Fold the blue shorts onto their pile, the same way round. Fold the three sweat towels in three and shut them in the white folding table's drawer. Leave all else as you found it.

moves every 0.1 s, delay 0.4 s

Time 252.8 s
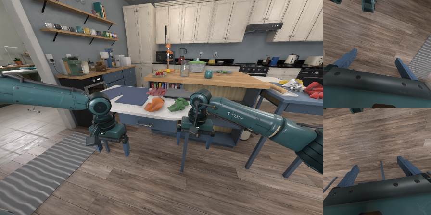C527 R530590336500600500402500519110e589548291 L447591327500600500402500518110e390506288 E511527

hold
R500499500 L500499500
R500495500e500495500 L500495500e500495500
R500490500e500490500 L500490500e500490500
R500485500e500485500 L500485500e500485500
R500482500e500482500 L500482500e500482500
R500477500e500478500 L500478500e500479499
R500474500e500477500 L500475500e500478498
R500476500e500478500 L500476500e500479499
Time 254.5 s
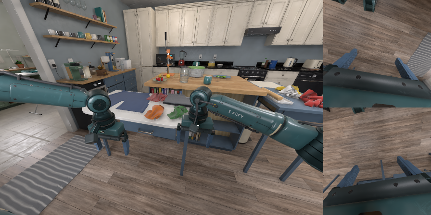C527 R530588336500600500402500519110e588546291 L447589327500600500402500518110e390505287 E511527

R500479500e500479500 L500479500e500479500
R500480500e500480500 L500480500e500479500
R500479500e500480500 L500479500e500479500
R500480500e500480500 L500480500e500480500
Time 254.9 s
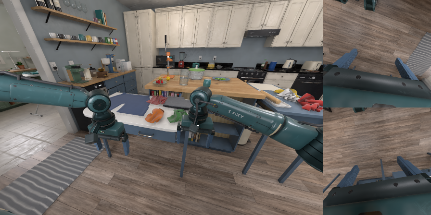C527 R530589336500600500402500519110e588547291 L447589327500600500402500518110e390506287 E511527

R500480500e500480500 L500480500e500480500
R500480500e500480500 L500480500e500480500
R500479500e500479500 L500480500e500480500
R500480500e500480500 L500480500e500480500
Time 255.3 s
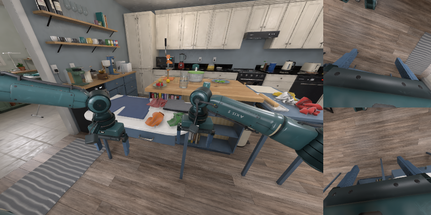C527 R530589336500600500402500519110e588547291 L447589327500600500402500518110e390506287 E511527

R500481500e500480500 L500480500e500480500
R500481500e500481500 L500480500e500480500
R500480500e500480500 L500480500e500480500
R500480500e500480500 L500481500e500480501
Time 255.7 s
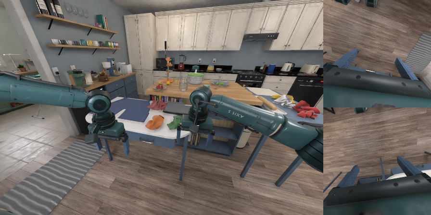C527 R530588336500600500402500519110e588547291 L447589327500600500402500518110e390506287 E511527

R500481500e500480500 L500481500e500480501
R500482500e500480500 L500482500e500480501
R500486500e501483500 L500486500e501482502
R500491500e501488500 L500491500e501487502
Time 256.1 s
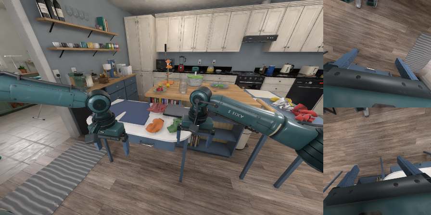C527 R530589336500600500402500519110e588546291 L447589327500600500402500518110e390505287 E511527

R500497500
R500499500
hold
hold
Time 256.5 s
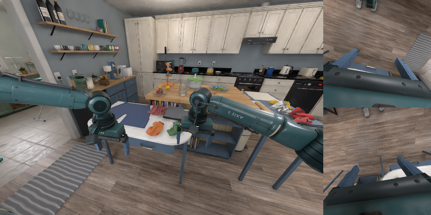C527 R530590336500600500402500519110e588547291 L447590327500600500402500518110e390506287 E511527

hold
R506501495 L497501499
R513503490 L494503498
R521505484 L491505496
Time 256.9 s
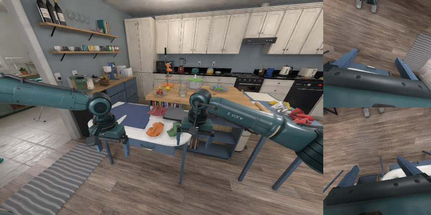C527 R530591336500600500402500519110e589548291 L447591327500600500402500518110e390506288 E511527

R526506480 L489506495
R529508477 L487507495
R532508476 L485508495
R533508475 L485508494
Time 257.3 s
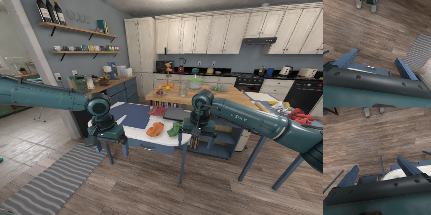C527 R534591333500600500402500519110e594549288 L446592326500600500402500519110e389508286 E511527

R533508474 L485508494
R533509474 L485508495
R533509474 L485509494
R533509474 L485508495
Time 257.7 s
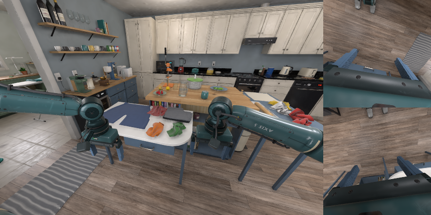C527 R544594325500600500402500519110e604551281 L441594324500600500402500518110e385510284 E511527

R533509474 L485508495
R533509474 L485508494
R533508474 L485509494
R532508475500500500500 L484508495
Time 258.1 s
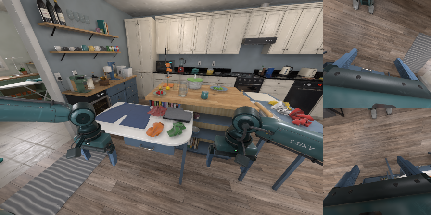C527 R558598314500600500402500519110e616552267 L435598322500600500402500518110e379515279 E511527

R533508475 L484508495500500500500
R533509474 L484508494
R534509474 L484508494
R533508474 L485508495e489531483
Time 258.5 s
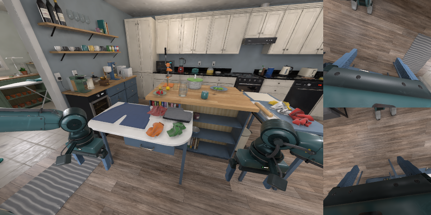C527 R574602301500600500402500519110e627552246 L428602319500600500402500519110e373523273 E511527

R533508474 L486509495500501500500e495510487
R533509474 L486509494e500484490
R533509475 L485508494
R529508477 L486507495
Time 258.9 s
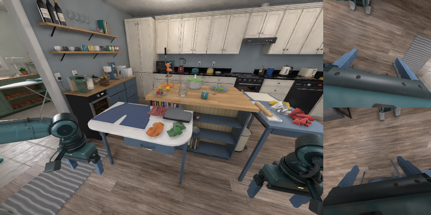C527 R587606291500600500402500519110e631550227 L421605317500600500402500519110e367536265 E511527

R524506481 L488506496
R518504486 L491505497
R512503491 L494503498
R506502495 L497501499
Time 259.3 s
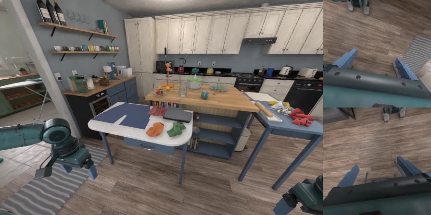C527 R599609281499600500402499519110e631546214 L416609315500600500402500520110e367530262 E511527

hold
hold
hold
B501501500
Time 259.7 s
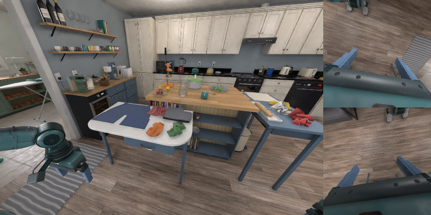C527 R607611275499600500402499519110e630543204 L412611313500600500402500520110e368525260 E511527

B503503500
B505506499
B508510499
B511514499
B515517499
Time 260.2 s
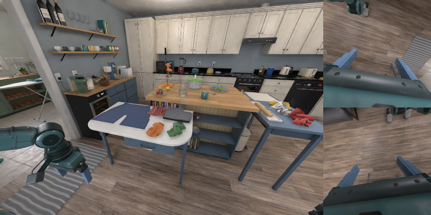C527 R608611275499600500402499519110e629543204 L412611313500600500402500520110e368524260 E511527

B517520498
B520523498
B522525498
B524528498
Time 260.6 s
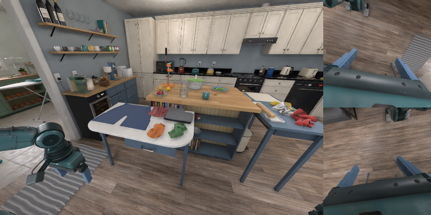C527 R608611275499600500402499519110e630543203 L412611313500600500402500520110e369524259 E511527

B526530498
B528533497
B530535497
B531537497
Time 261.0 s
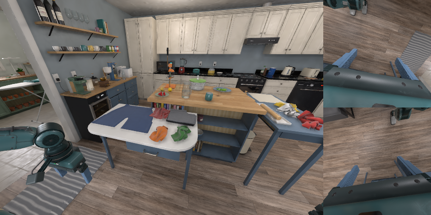C527 R608611275500600500402500519110e629543204 L412611313500600500402500520110e368524260 E511527

B533538497
B534539497
B535540497
B535540497
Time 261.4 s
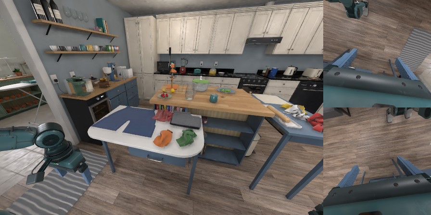C527 R608611275500600500402500519110e631543202 L412611313500600500402500520110e370524258 E511527

B535540497
R501500500 B534540497
B534540497
B534540496
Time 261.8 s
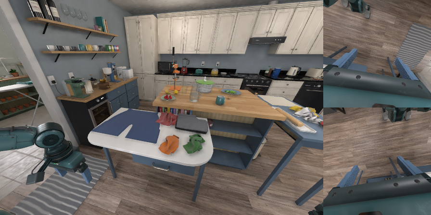C527 R608611275500600500402500519110e630543204 L412611313500600500402500520110e368524260 E511527

B534539496
B532538497
B531536498
L500500500 B529534497
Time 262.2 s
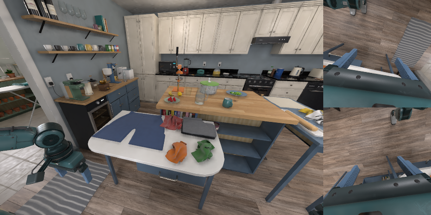C527 R608611275500600500402500519110e629543204 L412611313500600500402500520110e368524260 E511527

B527532497
B526530498
B523527498
B521525498
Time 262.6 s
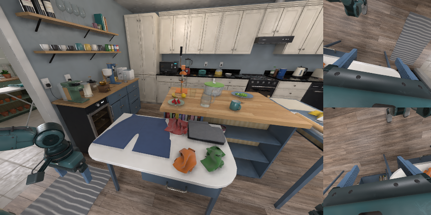C527 R608611275500600500402500519110e630543204 L412611313500600500402500520110e369524260 E511527

B519522498
B517519499
R500500500 B513515499
B510512499
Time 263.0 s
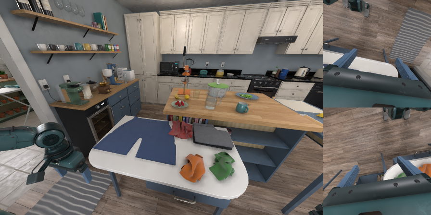C527 R608611274500600500402500519110e631543203 L412611313500600500402500520110e370525259 E511527

B507509499
B505506499
hold
hold
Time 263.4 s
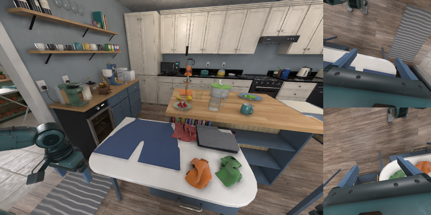C527 R608611274500600500402500519110e630543203 L412611313500600499402500520110e369525259 E511527

hold
hold
hold
E498503
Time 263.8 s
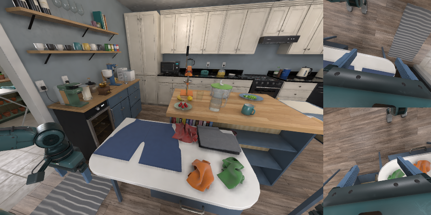C527 R608611275500600500402500519110e629543204 L412611313500600500402500520110e368525260 E511527

E489521
E474549
E462573
E458581
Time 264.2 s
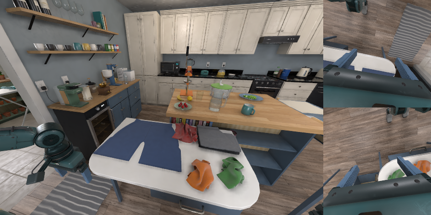C527 R608611275500600500402500519110e630543204 L412611313500600500402500520110e368524260 E511527

E467564
hold
hold
hold
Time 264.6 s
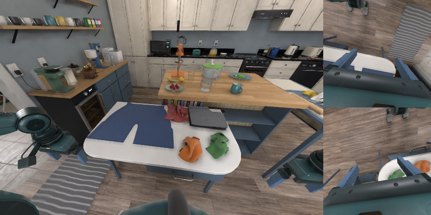C539 R602607288500600500400500509110e631538220 L403606305500600500400500509110e366520248 E505539

hold
hold
hold
R499500500500500500460 L501500500500500500460
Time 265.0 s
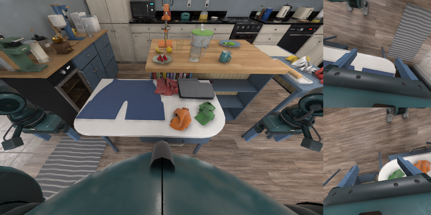C549 R597603299500600500400500500110e632535234 L397603298500600500400500500110e365517238 E500549

R497500501500503500460 L503500501500503500460
R493501502500506500460 L507501502500506500460
R489501503500509500461 L512501504500509500461
R486501504500512500500 L516501505500512500500
R484501505500514500500 L518502506500514500500
R482501506500514500500 L518502506500515500500
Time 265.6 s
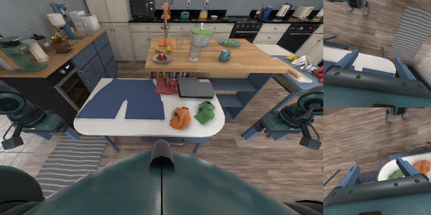C549 R596603299500600500400500501099e632535234 L397603299500600500400500501098e364517238 E500549

R482501506500515500500 L518502506500515500500
R482502505500515500500 L517502506500515500500
R482502505500515500500 L519501506500515501500
R482502506500515501500 L520501506500515501500
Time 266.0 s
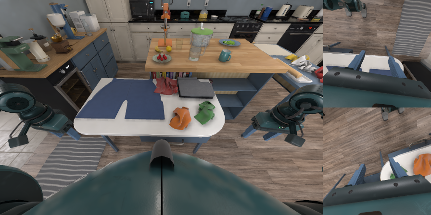C549 R590604301500600500402500520060e631538241 L404604301500600500402500520059e362538241 E500549

R482501506500515501500 L520501506500516500500e509520519
R482501505500515500500 L519502506500516500500e507511518
R482501505500515500500 L519502506501515500500e508511518
R482502506500516500500 L519501506500515500500e508510518
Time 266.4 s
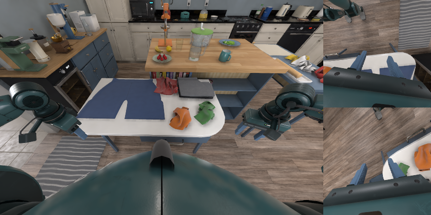C549 R583604303500600500408500538060e631540246 L411604303500600499408500538059e365557245 E500549

R483501506500515500500 L519501506500515500500e508507519
R482501506500515500500 L519501507500515500500e507503519
R482502505501515500500 L519502506500515499500e507502518
R482502505501515500500 L519502506500515499500e507501518
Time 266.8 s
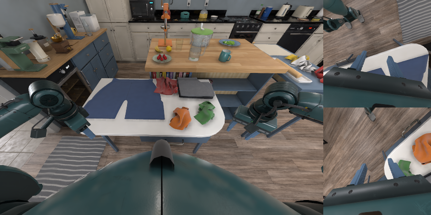C549 R575605306500600500420500560060e629543256 L420605306500600500420500560059e369565254 E500549

R482501505500515500500 L520502506500515500500e508502519
R482501506500516501500 L519501506500515500500e510503519
R482501506500515501500 L519501506500515500500e509501518
R482502505500515500500 L520501506500515500500e508500518
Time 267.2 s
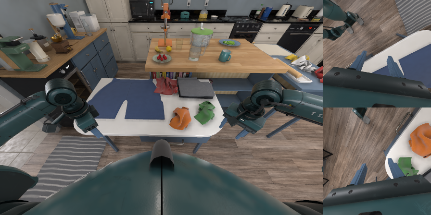C549 R568605308500600500433500574060e627546261 L427605308500600500434500575059e372566260 E500549

R482501505500515500500 L519501506501515500500e511501518
R482502505500515500500 L519502506500515500500e510500518
R482501506500515500500 L519502506500515500500e510497518
R482501506500515500500 L519501507500515500500e511499517
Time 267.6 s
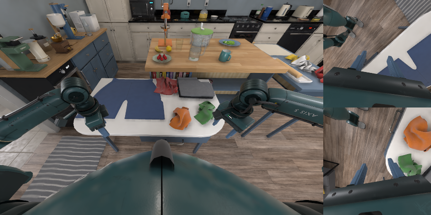C549 R560606310500600500452500587060e624549269 L435606311500600499452500588059e376567269 E500549

R482501505500516500500 L519501507500516500500e513502516
R482502505500515500500 L519501506500515499500e512499516
R484502505500513500500 L517501505500513499500e509494515
R487501504500511501500 L514501504500511500500e508495512
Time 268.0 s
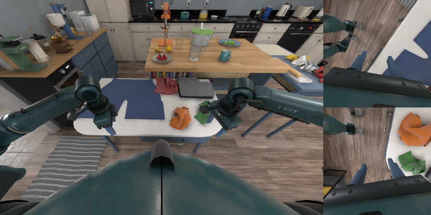C549 R553606312500600500472500596060e619552276 L443606314499600500472500596059e380567276 E500549

R491500503501508501500 L511501503501508500500
R494500502501506500500 L508501502501506500500
hold
R498500500
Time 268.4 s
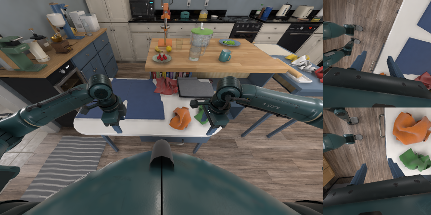C549 R546607314501600500493500600060e614554283 L451607316500600500493500600059e385566283 E500549

hold
hold
hold
B501501500
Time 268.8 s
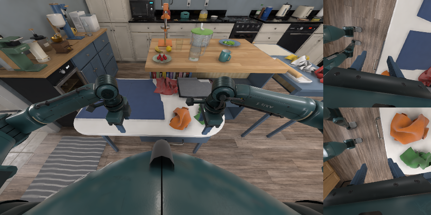C549 R543608315500600501502499600060e612555285 L454608317500600500502500600059e387566286 E500549

B502504501
B504508501
B506511502
B509514502
B510516502
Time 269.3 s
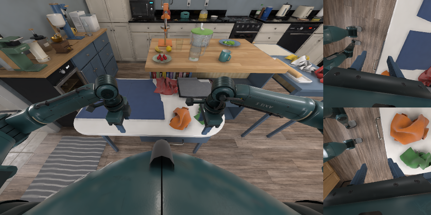C549 R543608315500600501502499600060e611555285 L454608317500600501502499600059e387566286 E500549

B512519503
R500500500 B513522504
B515526504
B517528504
